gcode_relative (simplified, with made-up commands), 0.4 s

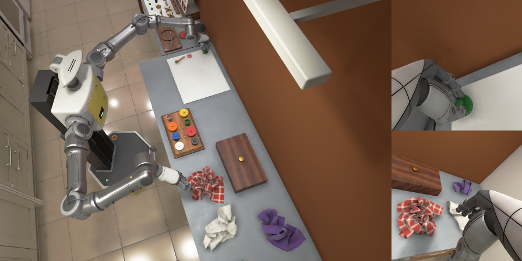R 576 -457 1117, 0 0 -100, 97 -26 0, 104, tips 9 -10 133, 25 112 135, 7 113 135, -11 113 131. L 735 611 883, 0 0 -100, -82 -57 0, 13, tips 16 -35 134, 26 -65 136, 7 -63 135, -11 -44 71. Base. Camera 723 -833 2366, -3 46 -89, 100 1 -3

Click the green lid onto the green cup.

T2 G91 G1 X0.2 Y0.0 Z-0.5 A0.0 B0.0 C0.0 S6.3
T2 M100 (thumb) 0.2 2.7 0.2
T2 M100 (index) 0.3 5.8 0.0
T2 M100 (middle) -0.5 2.6 0.2
